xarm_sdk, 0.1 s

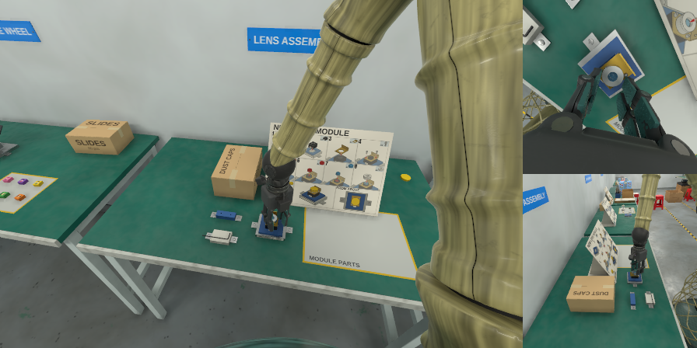R 575 -182 68, 0 0 -100, 19 -98 0, 37. Base. Camera 132 -23 667, 73 -19 -65, -25 -97 0
arm.set_servo_cartesian([574.7, -181.8, 67.8, -180.0, 0.3, 10.7])
arm.set_gripper_position(279)
base.move(0.0, 0.0, 0.0)

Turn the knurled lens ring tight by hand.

arm.set_servo_cartesian([574.2, -179.3, 67.9, -179.9, 0.2, 4.5])
arm.set_gripper_position(0)
